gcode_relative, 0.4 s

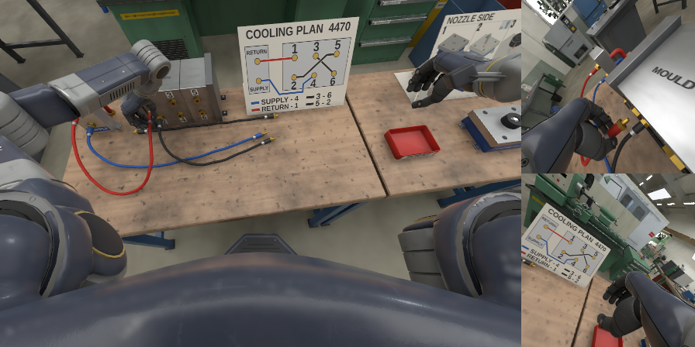R 440 -357 1183, 21 0 -98, 98 -1 21, 26, tips 15 27 124, 21 67 125, 4 68 126, -12 68 121, -28 70 109. L 530 376 990, -6 -1 -100, 5 -100 1, 12, tips 15 -33 124, 21 -61 126, 4 -59 125, -13 -55 122, -28 -55 109. Base. Head 0 66. Camera 94 0 1521, 41 0 -91, 0 -100 0

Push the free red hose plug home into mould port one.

T1 G91 G1 X0.0 Y0.0 Z0.0 A0.0 B0.0 C0.0 S26.3
T2 G91 G1 X13.1 Y1.3 Z-0.1 A0.0 B0.0 C0.0 S0.0
